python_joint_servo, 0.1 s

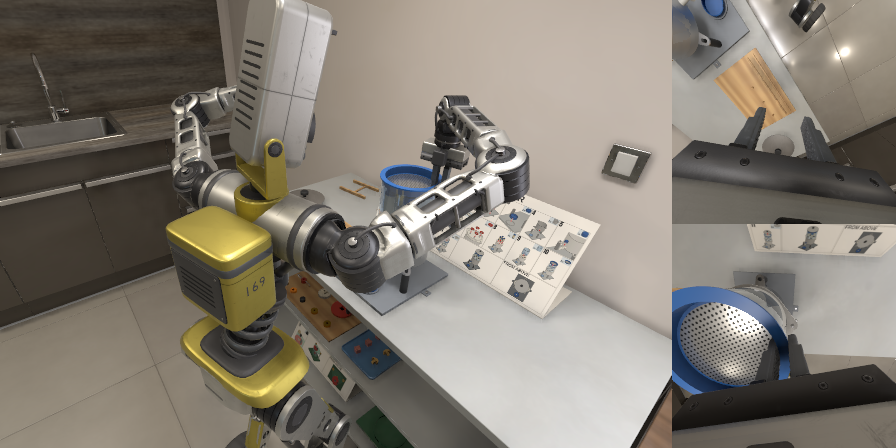R joints 118 31 -104 77 -67 96 44, 506 -174 339, 1 1 -100, 1 -100 -1, 13. L joints 121 56 -96 103 -68 104 -102, 402 257 353, 0 -1 -100, -48 88 -1, 50. Torso joints 415. Base. Camera -381 -483 767, 69 50 -53, 60 -80 3
right.servo_j([2.051, 0.550, -1.807, 1.342, -1.178, 1.671, 0.762])
right.gripper.move(0.013)
left.servo_j([2.105, 0.977, -1.672, 1.805, -1.186, 1.821, -1.774])
left.gripper.move(0.050)
torso.move(0.415)
base.move(0.000, 0.000, 0.000)

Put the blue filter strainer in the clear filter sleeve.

right.servo_j([2.050, 0.552, -1.808, 1.347, -1.179, 1.667, 0.764])
right.gripper.move(0.032)
left.gripper.move(0.056)
